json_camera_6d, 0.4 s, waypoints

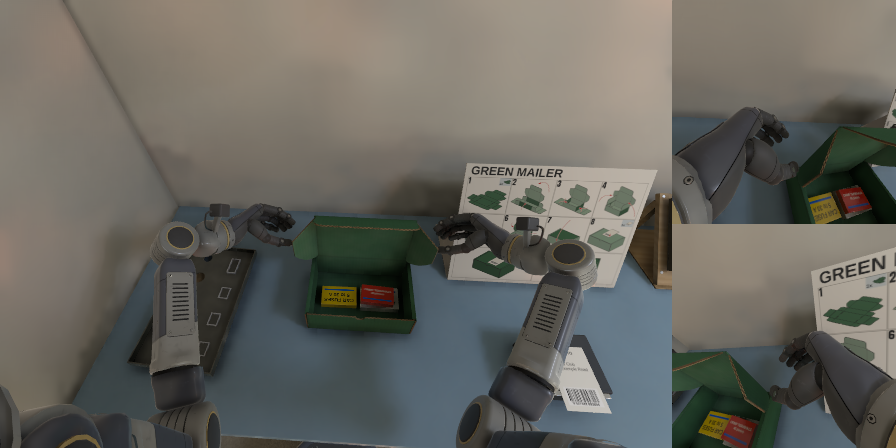R 236 34 685, -80 29 52, 15 -75 64, 40, tips 15 20 124, 21 75 125, 4 75 125, -13 74 122, -28 77 110. L -110 18 698, 81 36 46, 2 77 -64, 40, tips 15 -19 125, 21 -75 126, 4 -75 126, -13 -75 122, -27 -77 109. Base. Camera 1503, 0 -66 -76
{"right": {"position": [0.236, 0.034, 0.685], "rotation": [-0.578, -0.591, -0.562, 0.149, -0.754, 0.640], "gripper": 0.040, "thumb": [0.015, 0.020, 0.124], "index": [0.021, 0.075, 0.125], "middle": [0.004, 0.075, 0.125], "ring": [-0.013, 0.074, 0.122], "little": [-0.028, 0.077, 0.110]}, "left": {"position": [-0.110, 0.018, 0.698], "rotation": [0.585, -0.532, -0.612, 0.023, 0.765, -0.643], "gripper": 0.040, "thumb": [0.015, -0.019, 0.125], "index": [0.021, -0.075, 0.126], "middle": [0.004, -0.075, 0.126], "ring": [-0.013, -0.075, 0.122], "little": [-0.027, -0.077, 0.109]}, "base": [0.000, 0.000, 0.000]}

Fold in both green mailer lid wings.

{"right": {"position": [0.201, 0.045, 0.680], "rotation": [-0.527, -0.570, -0.630, 0.076, -0.770, 0.633], "gripper": 0.040, "thumb": [0.015, 0.019, 0.124], "index": [0.021, 0.075, 0.125], "middle": [0.004, 0.074, 0.125], "ring": [-0.013, 0.075, 0.121], "little": [-0.027, 0.076, 0.110]}, "left": {"position": [-0.078, 0.031, 0.690], "rotation": [0.523, -0.523, -0.673, -0.050, 0.769, -0.637], "gripper": 0.040, "thumb": [0.015, -0.020, 0.125], "index": [0.021, -0.075, 0.126], "middle": [0.004, -0.075, 0.126], "ring": [-0.013, -0.075, 0.121], "little": [-0.028, -0.076, 0.109]}, "base": [-0.001, 0.000, 0.000]}
